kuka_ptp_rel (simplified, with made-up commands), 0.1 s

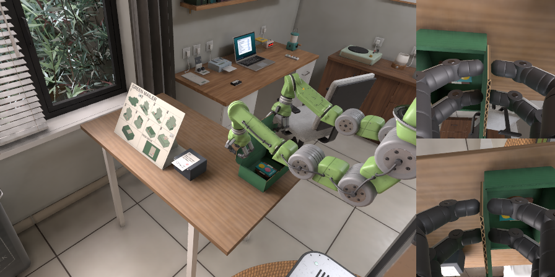R joints 1 19 47 44 143 139 -45, 606 -137 162, 1 26 -96, -100 5 1, 5, tips 18 -12 131, 18 10 131, -18 10 130, -18 -10 131. L joints 1 17 54 36 146 134 -44, 607 137 161, 1 -26 -96, 100 4 0, 6, tips 19 12 131, 18 -10 130, -18 -10 130, -18 10 131. Torso joints 718. Base. Camera 89 960 953, 52 -60 -60, -72 -69 7

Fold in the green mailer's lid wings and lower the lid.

R: PTP_REL {A1 -0.11, A2 -1.62, A3 0.20, A4 2.57, A5 0.07, A6 -0.47, A7 4.22}
R: GRIP(0.0)
R: SET_index({index_x 0.0, index_y -1.5, index_z 0.0})
R: SET_middle({middle_x 0.0, middle_y -1.4, middle_z 0.0})
R: SET_ring({ring_x 0.0, ring_y 1.3, ring_z 0.0})
L: PTP_REL {A1 -0.06, A2 -1.34, A3 0.30, A4 1.92, A5 -0.10, A6 -0.08, A7 3.91}
L: GRIP(0.2)
L: SET_index({index_x 0.0, index_y 1.4, index_z 0.0})
L: SET_middle({middle_x 0.0, middle_y 1.4, middle_z 0.0})
L: SET_ring({ring_x 0.0, ring_y -1.4, ring_z 0.0})
